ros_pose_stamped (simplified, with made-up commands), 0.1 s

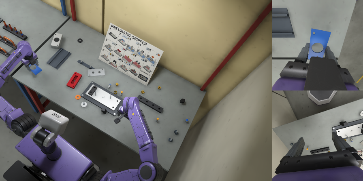R 444 -149 242, 0 0 -100, 0 100 0, 94. L 410 614 65, 0 0 -100, -100 9 0, 55. Base. Camera -19 -331 1547, 44 17 -88, 58 -81 13
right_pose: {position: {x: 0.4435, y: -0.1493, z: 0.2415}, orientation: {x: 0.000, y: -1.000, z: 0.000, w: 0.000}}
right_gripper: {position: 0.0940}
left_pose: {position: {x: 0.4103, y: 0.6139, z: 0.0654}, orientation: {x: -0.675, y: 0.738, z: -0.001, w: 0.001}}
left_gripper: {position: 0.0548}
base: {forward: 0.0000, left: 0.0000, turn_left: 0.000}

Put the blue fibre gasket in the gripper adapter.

right_pose: {position: {x: 0.4434, y: -0.1495, z: 0.2417}, orientation: {x: 0.000, y: -1.000, z: 0.000, w: 0.000}}
left_pose: {position: {x: 0.4122, y: 0.6088, z: 0.0669}, orientation: {x: -0.675, y: 0.738, z: -0.001, w: 0.001}}
left_gripper: {position: 0.0448}
